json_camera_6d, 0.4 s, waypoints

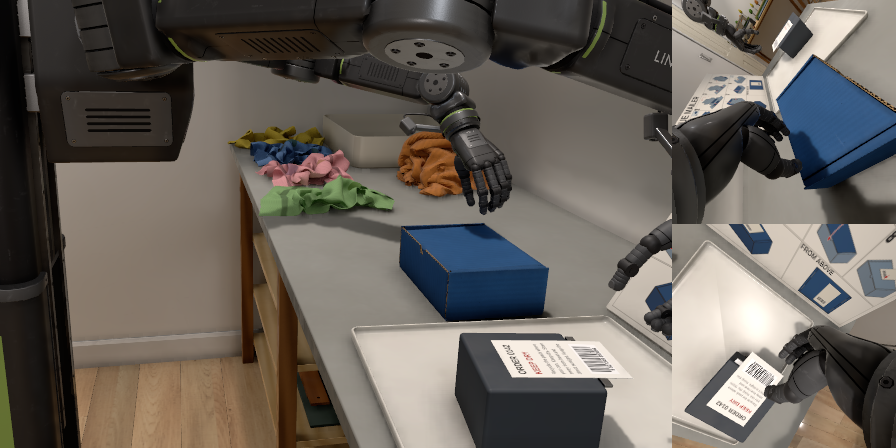R 291 72 653, -69 70 19, 72 65 22, 42, tips 13 12 105, 18 66 105, 3 66 106, -10 67 102, -23 69 92. L 227 -33 1093, 18 94 30, -29 -24 92, 36, tips 13 -15 104, 18 -64 106, 3 -64 105, -11 -64 102, -23 -66 92. Base. Camera 390, 3 -96 -28
{"right": {"position": [0.291, 0.072, 0.653], "rotation": [-0.036, -0.289, 0.957, 0.724, 0.653, 0.224], "gripper": 0.042, "thumb": [0.013, 0.012, 0.105], "index": [0.018, 0.066, 0.105], "middle": [0.003, 0.066, 0.106], "ring": [-0.010, 0.067, 0.102], "little": [-0.023, 0.069, 0.092]}, "left": {"position": [0.227, -0.033, 1.093], "rotation": [-0.939, 0.256, -0.232, -0.295, -0.243, 0.924], "gripper": 0.036, "thumb": [0.013, -0.015, 0.104], "index": [0.018, -0.064, 0.106], "middle": [0.003, -0.064, 0.105], "ring": [-0.011, -0.064, 0.102], "little": [-0.023, -0.066, 0.092]}, "base": [0.000, 0.000, 0.000]}

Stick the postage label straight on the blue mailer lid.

{"right": {"position": [0.276, 0.104, 0.662], "rotation": [-0.036, -0.288, 0.957, 0.723, 0.653, 0.224], "gripper": 0.042, "thumb": [0.013, 0.012, 0.105], "index": [0.018, 0.067, 0.105], "middle": [0.003, 0.066, 0.106], "ring": [-0.010, 0.068, 0.102], "little": [-0.023, 0.069, 0.092]}, "left": {"position": [0.227, -0.033, 1.093], "rotation": [-0.938, 0.256, -0.232, -0.295, -0.243, 0.924], "gripper": 0.036, "thumb": [0.012, -0.015, 0.104], "index": [0.018, -0.064, 0.106], "middle": [0.003, -0.064, 0.105], "ring": [-0.011, -0.064, 0.102], "little": [-0.023, -0.067, 0.092]}, "base": [0.000, 0.000, 0.000]}
